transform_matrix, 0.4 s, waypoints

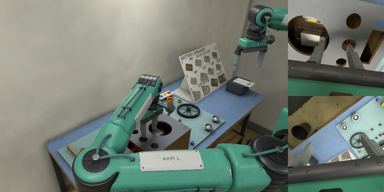R 499 -41 352, 0 0 -100, 0 100 0, 110. L 449 420 153, 0 0 -100, -45 90 0, 50. Base. Camera -182 643 716, 82 -26 -51, -30 -95 0
right matrix: -1.000 0.000 -0.002 0.499 0.000 1.000 -0.002 -0.041 0.002 -0.002 -1.000 0.352; gripper: 0.110
left matrix: -0.895 -0.446 -0.002 0.449 -0.446 0.895 -0.004 0.420 0.003 -0.003 -1.000 0.153; gripper: 0.050
base: 0.000 0.000 0.000

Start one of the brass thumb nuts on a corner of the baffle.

right matrix: -1.000 0.000 -0.001 0.500 0.000 1.000 0.000 -0.041 0.001 0.000 -1.000 0.352
left matrix: -0.895 -0.446 -0.003 0.448 -0.446 0.895 -0.004 0.420 0.004 -0.002 -1.000 0.164
